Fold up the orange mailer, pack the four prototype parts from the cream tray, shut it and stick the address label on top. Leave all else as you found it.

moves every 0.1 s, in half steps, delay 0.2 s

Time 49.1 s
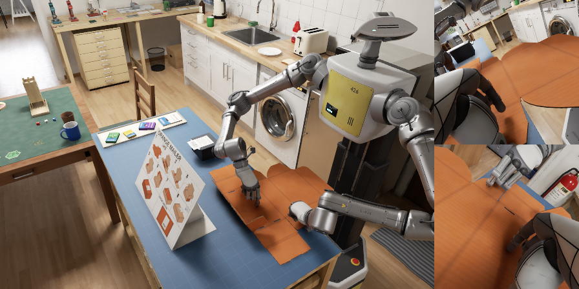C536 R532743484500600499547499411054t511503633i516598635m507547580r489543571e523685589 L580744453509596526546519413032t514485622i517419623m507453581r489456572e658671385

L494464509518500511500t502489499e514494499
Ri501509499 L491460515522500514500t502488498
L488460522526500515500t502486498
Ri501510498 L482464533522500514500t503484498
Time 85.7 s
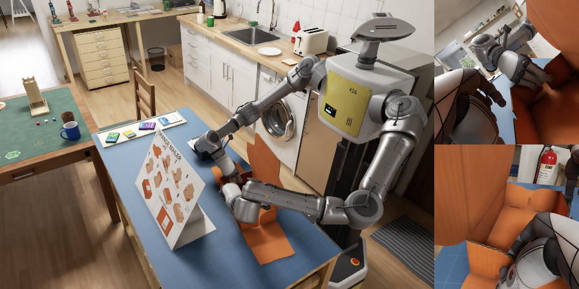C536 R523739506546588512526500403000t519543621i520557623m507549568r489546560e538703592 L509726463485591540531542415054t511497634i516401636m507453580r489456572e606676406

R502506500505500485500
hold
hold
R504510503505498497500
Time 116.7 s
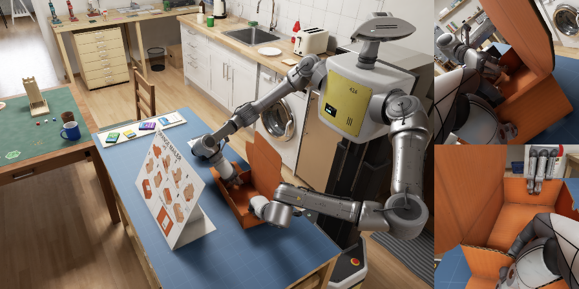C536 R523740506554582520529504404000t518543621i520557622m507549568r489547560e535701587 L536733448492597522533523409003t518456632i525437635m507437634r489454561e626665390

Rt503527486 Lt502468483
Rt503527486 L502500498t501472486i497515494m497515492
Rt503527486 L502504498t500479491i498511496m497511494r500499499
Rt503527486 L502508498t499484494i499509497m497509495
Rt503527486 L500510500t498488496i499507497m498508496
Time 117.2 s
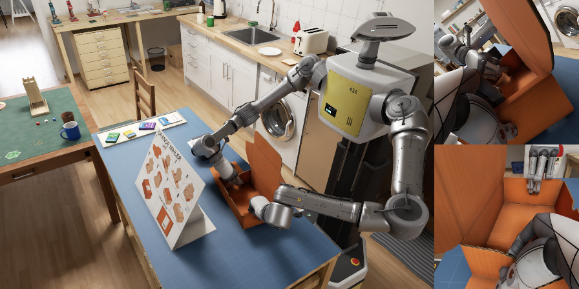C536 R523740506554582520529504404000t518543621i520557622m507549568r489547560e535701587 L536733448491597522533524409003t518456632i525437635m509437635r489454561e626666390

Rt503527486 L500512500t498491497i499506498m499506497
Rt503527486 L500514500t497492498
Rt503527486 L500520500t497494498
Rt503527486 L500526500t497495498i499505498m500505497
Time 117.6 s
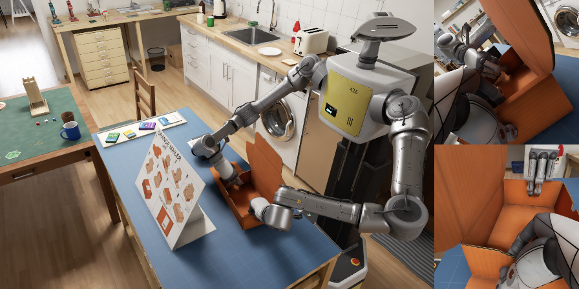C536 R523740506553582520529505404000t518543621i520557622m507549568r489547560e535701587 L536734448491597522533524409004t517457633i526436635m507436634r489453560e626667390

Rt503526486 L500530500t500492497i499503499m500503499
Rt503526486 L502534500t500492497
Rt503527486 L502538498t500492498
Rt503527486 L502538500t500493498
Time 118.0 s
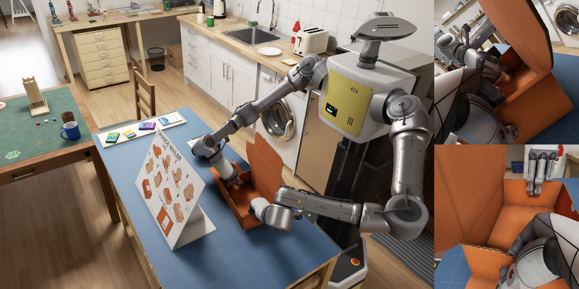C536 R523740506553582520529505404000t518543621i520557622m507549568r489547560e535701586 L536735448489597522533524409005t517458633i525436635m507437634r489453559e626668390

Rt503527486 L502538500t500493498m500503499
Rt503527486
Rt503527486 Lt500493498
Rt503527486 L502538500t500494498i500502499m499502499
Rt503527486 L502540500t500495498
Rt503527486 L502542500t500495498r500501501
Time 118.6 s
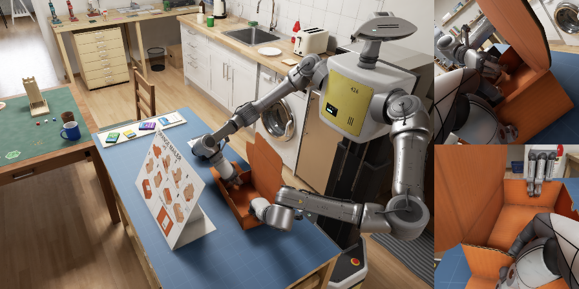C536 R523740506553582520529505404000t518543621i520557622m507549568r489547560e535701586 L536735448487597522532525408006t517458633i525436635m507436634r489453559e627668390

Rt503527486 L502544500t500495499
Rt503526486 Lt500495499i499501500m500501500
Rt503527486 Lt500495499
Rt503527486 Lt500495499r500501502
Rt503527486 L504544501t500495499
Rt503527486 Lt500495499
R503514505502500498500t503524488i505479486 L506542501t500493498i500503499m500502499r500501502
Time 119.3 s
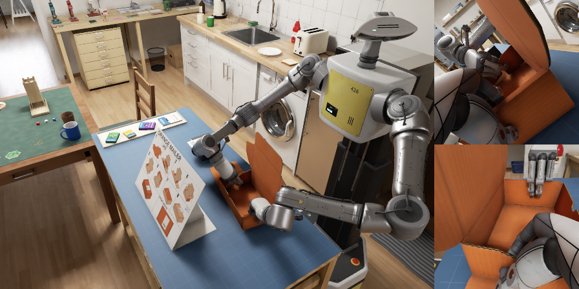C536 R523740506553582520529505404000t518543621i520557622m507549568r489547560e535701586 L535735448486597521532525408007t517459634i525436635m506436635r489453559e627668390

R501514506503500496500t502521491i504482489 L506534501t501488495i500505498m500505497
R501516508503500494500t502518492i503484491 L506524501t501486495i499506498m500506497
Rt502516494i503486493 L506514501t501486495i499506498r500500501
R503518505502500498500t501515494i502487493 L506508503t501486495
R503520505500500502500t501514495i502488494 L504506503t501486495m500506497
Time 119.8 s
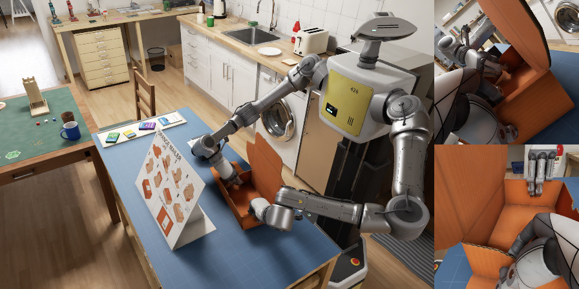C536 R523740507555581521529505404000t518543621i520557622m507549568r489547560e535701586 L536735448487597522532525409005t517458633i525436635m506436634r489454560e627668390

R503520505499500508500t501513496i501489495 Lt501487495
R505520505498500510500t501512496 Lt501487495i499507498
R505522505496500509500t501511496i500490495 Lt501487495
R505522505496500509500t501511496 Lt501486495
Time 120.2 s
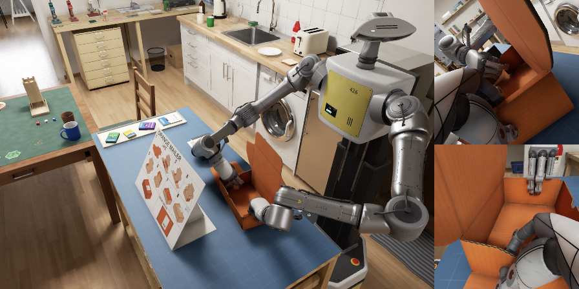C536 R522741507553582520529505404000t519543621i521557622m507549568r489547560e536701587 L536735448489597522533524409005t517458633i525436635m507436634r489453560e627668390

R505520505496500509500t501511496 Lt501486495m499507497
R504516503t501511496 Lt501486495
Rt501511496i502491496 Lt501486495
Rt501511496 Lt501486495
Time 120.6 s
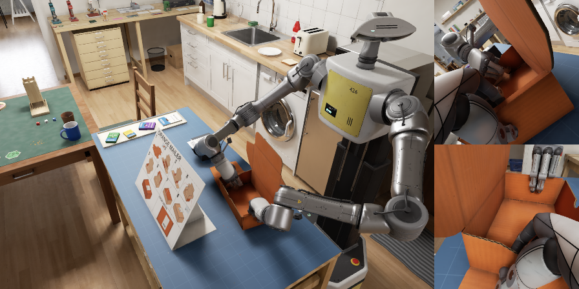C536 R522743507547586517528504404000t518542621i520556622m507549568r489547560e537702590 L536735448489597522533524409005t517458633i525436635m507436634r489453560e627668390

Rt500511496 Lt501486495
Rt500511497 L504510501t501486495
Rt500511497 L504514501t501486495e491502504
Rt500511497 L504520501t501486495e491506506
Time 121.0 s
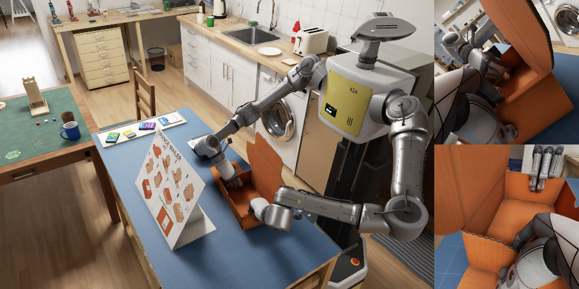C536 R522744507547587517528504404000t518543621i521556622m507549568r489547560e537702590 L536735448490597522533524409005t517458633i525436635m506436635r489453560e627668390

Rt500511496 L504526501t501486495e490512508
Rt500511496 L504532501t501486495
Rt500511496 L506536501t501486495
Rt500511496 L506540501t501486495
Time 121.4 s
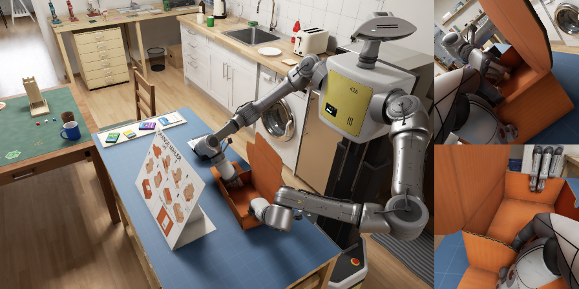C536 R522744507546587517528504404000t518543621i521556622m507549568r489547560e537702590 L536735448488597522532525409005t517458633i525436635m506437634r489453560e627667390

Rt500511497 L506544501t501486495
Rt499511497 L506546501t501486495
Rt499511497 L506548501t501486495
Rt499511496 Lt501486495r500501500
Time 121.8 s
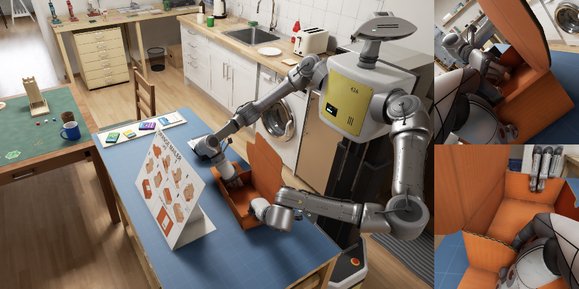C536 R522744507546587517528504404000t518543621i521556622m507549568r489547560e537702590 L536735448487597522532525409005t517458633i525437635m506437634r489453560e627668390

Rt499511496 Lt501486495
Rt499511496 Lt501486495
Rt499514495i501488494m500500501r500500501 L506546501t502481492i499509497m500509496r500501501
Rt501523489i503480487r500499501 L506540501t504469485i498515494m500515493
Rt502526487i504477484 L506534501t504464480i497518492m499517491
R504510503t502526487 L506530503t505464480
Rt501526487m500500499r500501500 L506524503t505464480i496518492m499517491
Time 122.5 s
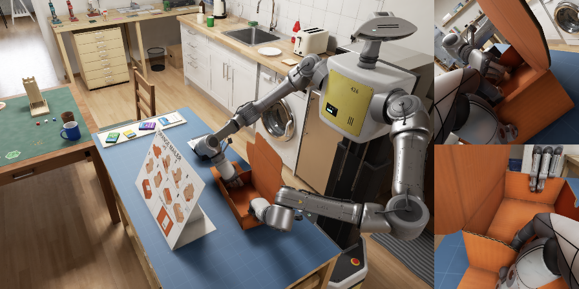C536 R522744507547587517528504404000t518543621i521556622m507549568r489547560e537702590 L535735448487597522532525409004t517457633i526437635m507437634r488453560e627668390

Rt502527487 Lt505464480
Rt501520492i503483490 Lt505464480
R504508503t500506498i501495497m500500501r500499500 Lt505464480m496517491r501500500
R504506503t500499500i500501500m500500501 Lt505464480
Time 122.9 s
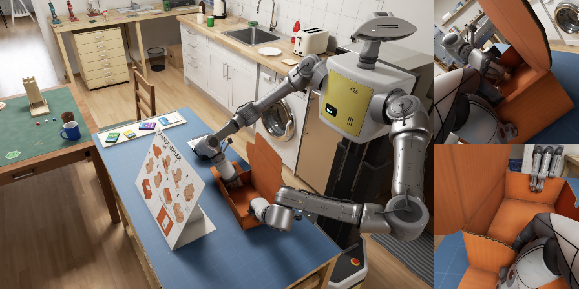C536 R523744507547587517528504404000t518542621i520556622m507549568r489547561e537702590 L535735448488597522532525409003t517457633i525437635m509437634r488453560e627668390

R504504503 Lt505464480
R502496502499498504500t500499500 Lt505464480
R500476502494496513500t500499500i500501500 Lt505464480
R497458504489496525500t500497500i500503500 Lt505464480
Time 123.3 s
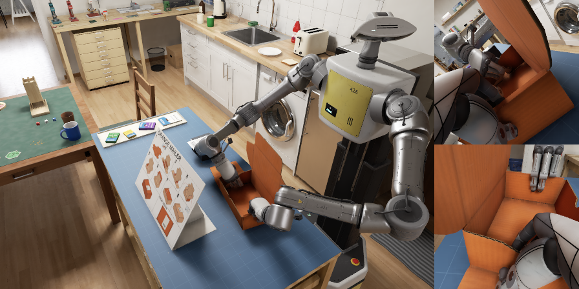C536 R523744507547587517528504404000t518541621i520557622m507549569r489546561e537702590 L536735448488597522532524408003t517457633i525437635m506437634r489453560e627668390

R497454506489496528500t499492500i499510500m500499504r500499503 Lt505464480
R497454504487496528500t498489500i498513501m500500506r500499506 Lt505464480
R494454501487496528500t498488501i498513502m499500506r500499506 Lt505464480
R487456502487496528500t498488501i498512501m499500506r500499506e496490522 Lt505464480
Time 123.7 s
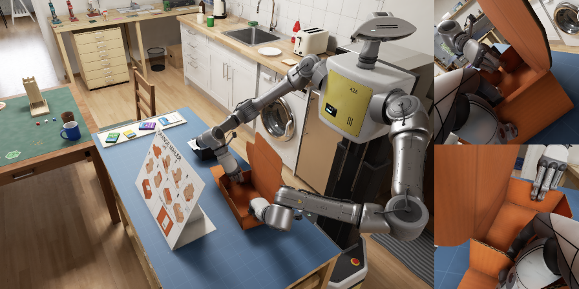C536 R522737508531594513531503405002t518537621i520562622m507548569r489545561e536700596 L536735448488597522532524408003t517457633i525437635m506437634r489453560e627668390

R475464502489494526500t498490500i498510500m500499505r500499505e495490515 Lt505464480
R464470498489496525500t499494500m500499504 Lt505464480
R456476496490496523500i499503500 Lt505464480
R456482496490496521500m500500501 Lt505464480
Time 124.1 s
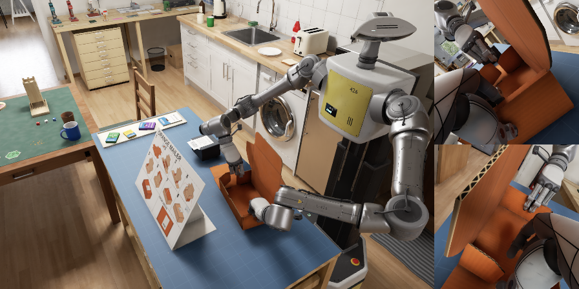C536 R518727508509599504534501406024t515523622i517578623m507548578r489544569e535698602 L536735448488597522532524408003t517457633i525437635m506437634r489453560e627668390

R472490499 Lt505464480
R492498499499500504500 Lt505464480
Lt505464480
Lt505464480
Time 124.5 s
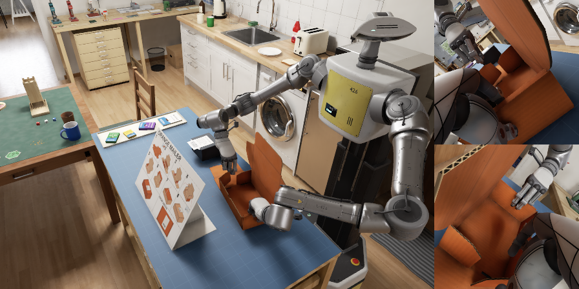C536 R509723507496600498536500407028t515520622i516581623m507547580r489544571e534695603 L536735448488597522532524408003t517457633i525437635m506437634r489453560e627668390

R500500500 Lt505464480
Lt505464480
Lt505464480
R502500500 Lt505464480
Lt505464480
Lt505464480
Lt505464480
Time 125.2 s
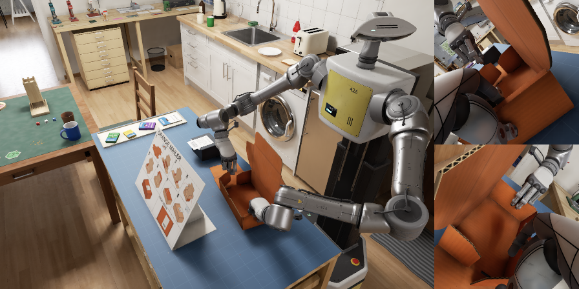C536 R509723507495600498536500407028t515520622i516581623m507547580r489544571e534695603 L536735448488597522532524408003t517457633i525437635m506437634r489453560e627668390

Lt505464480
R496512499t501504500i501496500 Lt505464480
R492530499i500496499 Lt505464480
R492540499t501512498i502489497m500500497r500500498 Lt505464480
R496544499t500501500i500499500m500500501r500500501 Lt505464480
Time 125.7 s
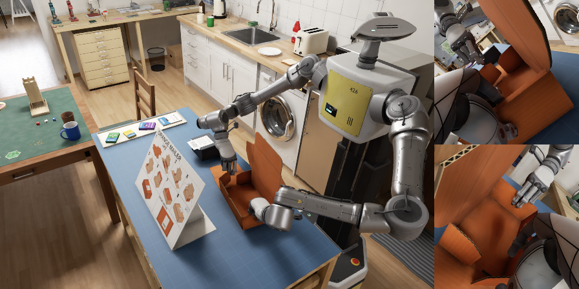C536 R509725507495600498535500407025t515522622i517579623m507547580r489544571e534695603 L536735448488597522532524408003t517457633i525437635m506437634r489453560e627668390

R501532496t500502500i500498501m500500501r500500501 Lt505464480
R505516493t500503501i500498502 Lt505464480
R508504489t500504501 L506522501t505464480
R508500487t501504500i501496500 L506516501t505464480
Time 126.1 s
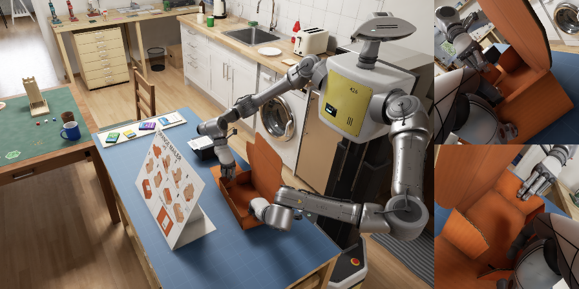C536 R508733506495600498536500407018t516527622i517575623m507547580r489544571e536698603 L536735448488597521532524408003t517457633i525437635m506437634r489453560e627668390

R506498487t501505500i501495500 L504512501t505464480
R506498487t501505500i500495500 L504506501t505464480
R506498489t501505500i500495500 Lt505464480
R506498491t501505500i500495500 L506506501t505464480
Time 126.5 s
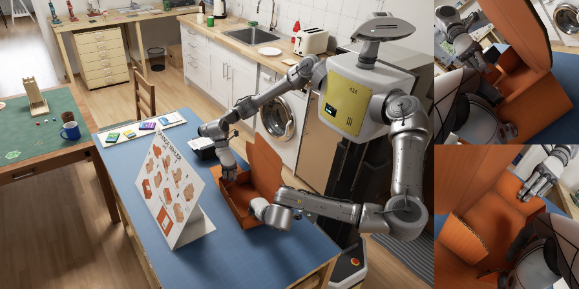C536 R509733503495600499536500407009t517533622i519569624m507547580r489544571e536699601 L536735448489597522532524408003t517457633i525437635m506437634r489453560e627667390

R505498493t501505500i501495500 L506506501t505464480
R505500495t501505500i501495500 Lt505464480
R503502496t501505500i501495500 Lt505464480
R502502498t501505500i500495500 Lt505464480
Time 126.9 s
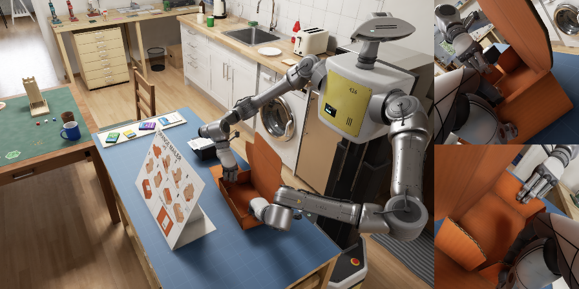C536 R510733501495600499536500407000t518539622i519563624m507547580r489544571e536699600 L536735448490597522532524409003t517457633i525437635m506437634r489453560e627667390

R502502500t500499500i500495500 Lt505464480
Rt500504498i500496498 Lt505464480
Rt502515493i503487492m500500498r500500497 Lt505464480
Rt503526487i505480485m500500497 Lt505464480
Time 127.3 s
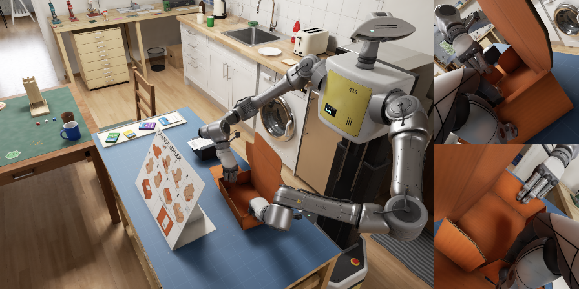C536 R510733501495600498536500407000t518541623i519558624m507547580r489544571e536699599 L536735448490597522532524408003t517457633i525437635m506437634r489453560e627667390

Rt503528485i504477483m500500497r500500497 Lt505464480
Rt503528485m500500497r500500497 Lt505464480
Rt503527486m500500497r500500497 Lt505464480
R506500499t504527486m500500497r500500497 Lt505464480
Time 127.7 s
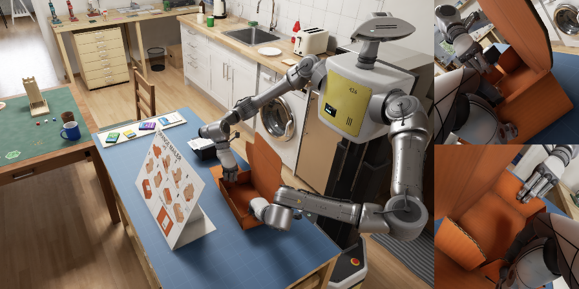C536 R510734501495600499535500406000t518543622i520557623m507547576r489544568e536699599 L536735448490597522532524408003t517457633i525437635m506437634r489453560e627667390

R508502501t504527485m500500497r500501497 Lt505464480
R508506501t504527485m500500497r500501497 Lt505464480
R508510501t504527485m500500497r500501497 Lt505464480
R508510501t504527485m500500497r500501497 Lt505464480
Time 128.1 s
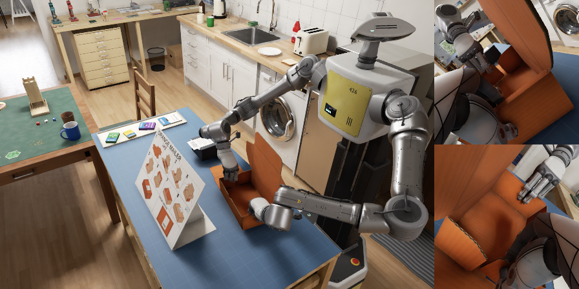C536 R511734501495600499535500406000t518543622i520557623m507548573r489544564e536699600 L536735448490597522532524408003t517457633i525437635m506437634r489453560e627667390

R504510501t504527486m500500497 Lt505464480
R502508500t504527486m500501498r500501499 Lt505464480
Rt504527486m500501498r500501499 Lt505464480
Rt504527486 Lt505464480
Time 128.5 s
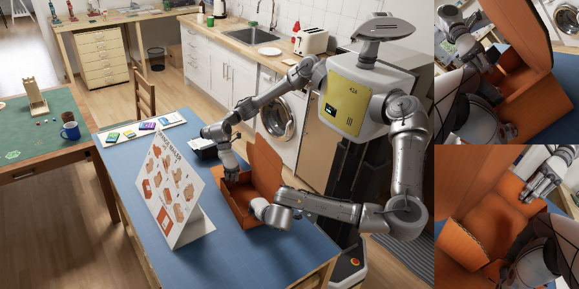C536 R512735502495600498535500406000t518543622i520557623m507548569r489546561e537700600 L536735448489597522532524408003t517457633i525437635m506437634r489453560e627667390

Rt504527486 Lt505464480
Rt504527486 Lt505464480
Rt504527486 L504512501t505464480
Rt504527486 L504520501t505464480
Rt504527486 L504526501t505464480
Rt504527485 L504532501t505464480
Rt504527485 L504538501t505464480
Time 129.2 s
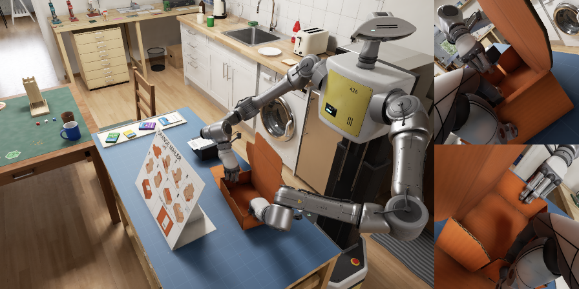C536 R512735502495600498535500406000t518543622i520557623m507549567r489546560e537700600 L536735448489597522532524408003t517457633i525437635m506437634r489453560e627668390

Rt504527485 L504542501t505464480
Rt504528485 L504542503t504465480
Rt504528485 Lt504465480r500501500
Rt504527485 Lt504465481
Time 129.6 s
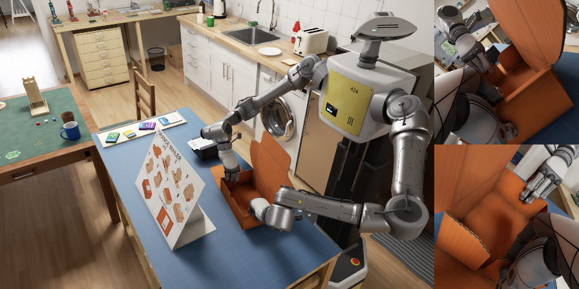C536 R512735502495600498535500406000t518543622i520557623m507549567r489546560e537700600 L536735448488597521532524408003t518456633i525437635m506437634r489452560e627668390

Rt504527485 Lt504465481
Rt504527485 Lt504465481
Rt504528485 L504540503504498491500t504465481
Rt504528485 Lt504465481
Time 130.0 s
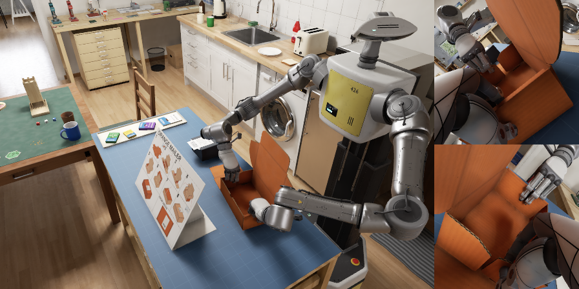C536 R512735502495600498535500406000t518543622i520557623m507549567r489546560e537700600 L536735448488597521532524408003t518456632i525437635m506437635r489452560e627669390

Rt504527485 Lt504465481
Rt503521490i504482489 L504538503t504465481
R498502500t501507497i501493497 L504530503t504465481e491506506
R498498500t500499500i500501500 L504522503t504465481
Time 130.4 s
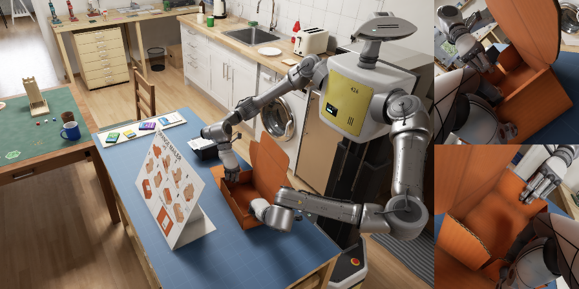C536 R512735502495600498535500406000t518543622i520557623m507549567r489546560e537700600 L536735448488597521532524408003t518456632i525437635m506437635r489452561e627669391

R497498504 L504520503t504465481
R499498506t500499500i500501500 Lt504465481
R499498508i500501500 Lt504465481
R499498508t500497500i500503500 Lt504465481
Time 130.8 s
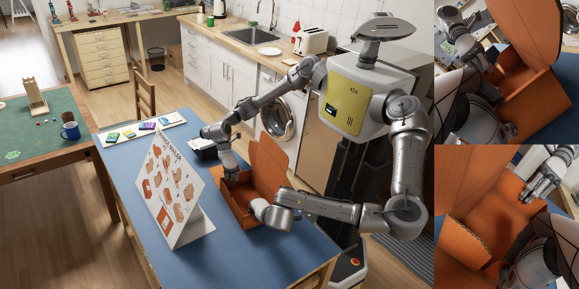C536 R512735502495600498535500406000t518541622i520558623m507549567r489546560e537700600 L536735448489597522532524408003t518456632i525436635m506437635r489453561e626667390

R499496506t499493500i499508500m500499504r500499503 Lt504465481
R499488504t500498500i500503500m500499506r500498505 Lt504465481
R498464502t499497500i499504500m500498508r500497507 Lt504465481
R497440506t499495500i499505500m500500507r500498507 Lt504465481
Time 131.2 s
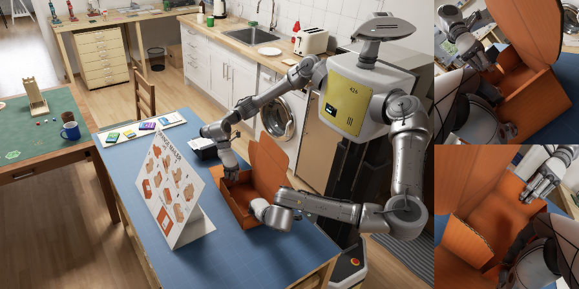C536 R512734504495600498536500407003t517537622i519564623m507548570r489546562e537699601 L536735448489597522532524408003t518456632i525436635m506437635r489453560e626667390

R490444531t498491500i498509500m500500506r500499505e491482519 Lt504465481
R483464562t498489500i498510500m500500502r500500503 Lt504465481
R476490585499498496500t498489500i499511500m500500502r500500502 Lt504465481
R475510595498498489500 Lt504465481
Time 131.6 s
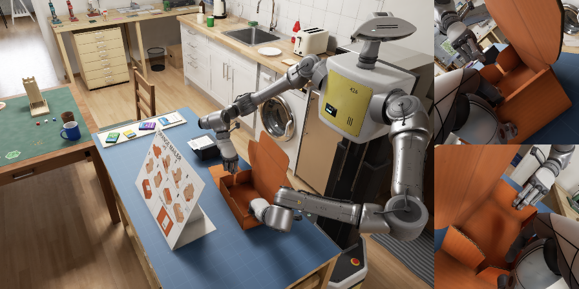C536 R510723508495600498535500407013t516530622i518571623m507547578r489543570e534696604 L536735448489597522532524409003t518456632i525436635m506437635r489453560e626667390

R475532595496498479500 Lt504465481
R476550587493498470500 Lt504465481
R480564580492498464500 Lt504465481
R483566572492498464500 Lt504465481
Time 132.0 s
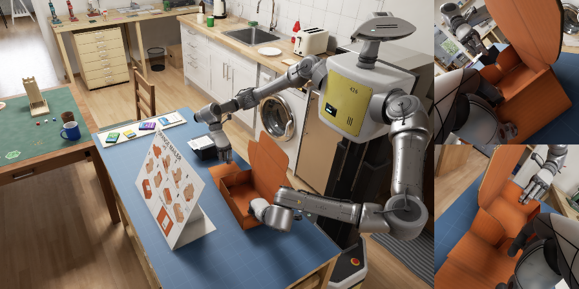C536 R505727529506600495537493407026t515521622i517580623m507547580r489543571e539694617 L536735448489597522532524409003t518456632i525436635m506437635r489453560e626667390

R490542543496498479500 Lt504465481
R498514512499498494500 Lt504465481
R502502498 Lt504465481
R502500498502500500500 Lt504465481
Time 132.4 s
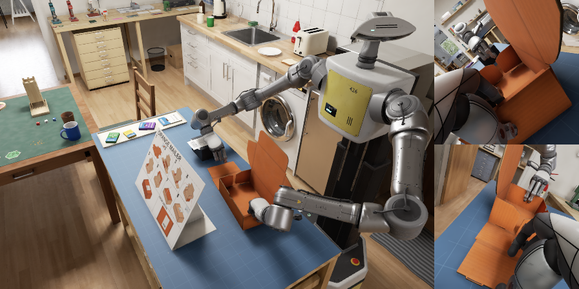C536 R503737541526596489535480409026t515521622i517580623m507547580r489543571e543697620 L536735448489597522532524409003t518456632i525436635m506437635r489453560e626667390

Lt504466481
R500500498 Lt504466481
Lt504466481
R501500496 Lt504465481
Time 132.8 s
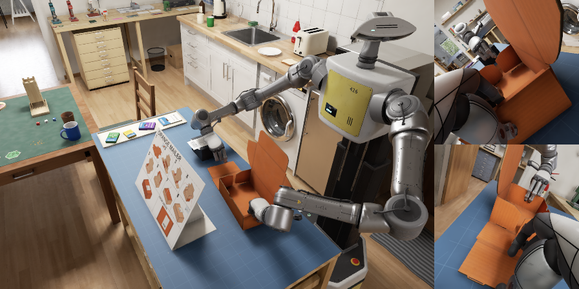C536 R503737541526596490535481408026t515521622i517580623m507547580r489543571e543697620 L536735448489597522532524409003t518456632i525436635m506437635r489453560e626667390

Lt504466481
Lt504466481
Lt504466481
Lt504466481
R498506498 Lt504466481
R493518495500498500500 Lt504466481
